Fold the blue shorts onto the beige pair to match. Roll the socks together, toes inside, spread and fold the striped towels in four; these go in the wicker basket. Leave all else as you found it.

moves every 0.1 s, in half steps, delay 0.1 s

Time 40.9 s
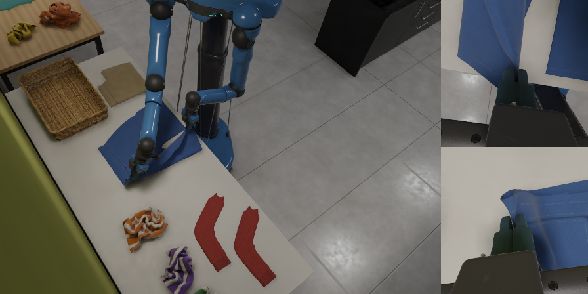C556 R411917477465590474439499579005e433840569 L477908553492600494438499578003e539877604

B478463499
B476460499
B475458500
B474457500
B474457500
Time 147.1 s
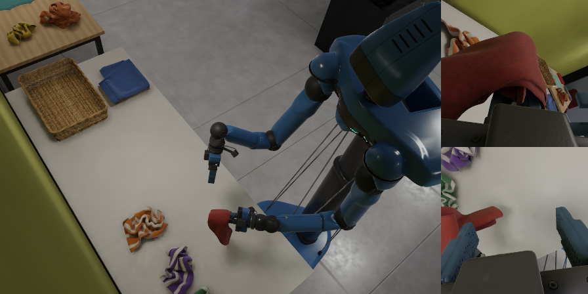C556 R509867456492589455501545589094e580854501 L517872411402509516505430572009e654859408

L500504500473506499500
L500502502473506499500
L500502502475506499500
L500502500475506499500
L502502500475508497500
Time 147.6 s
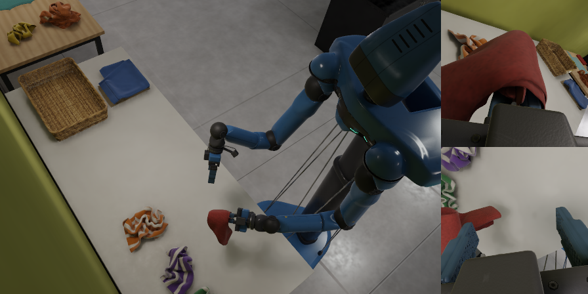C556 R509867456492589455501545589094e580854501 L517873411403514519509449586009e653859408

L502502500475508497500
L500502502475506499500
L500504502475506499500
L500504500475506499500
L500502500475506499500
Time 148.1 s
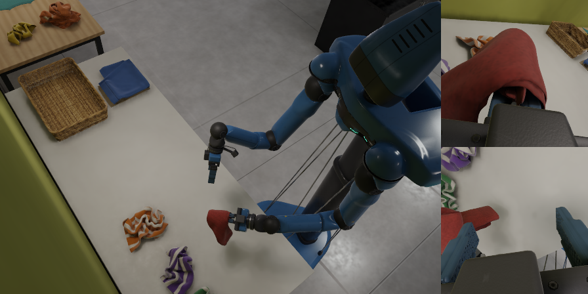C556 R509867456492589455501545589094e580854501 L517874411404520521515471595009e653859408

L500502500475508497500
L502502502475508497500
L502502500475506497500
L502504500475506497500
L500504500475508499500
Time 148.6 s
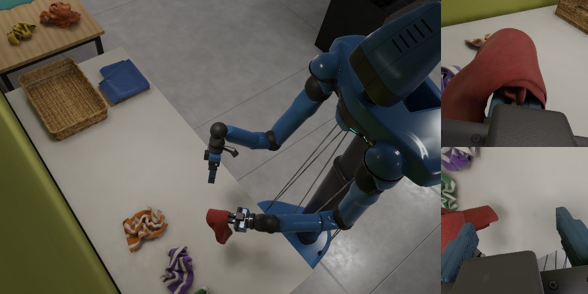C556 R509867456492589455501545589094e580854501 L517875411406528521520494598009e652859408

L500502500475508499500
L500502500475506497500
L502502500475506497500
L502504500475508497500
L500504500475508497500
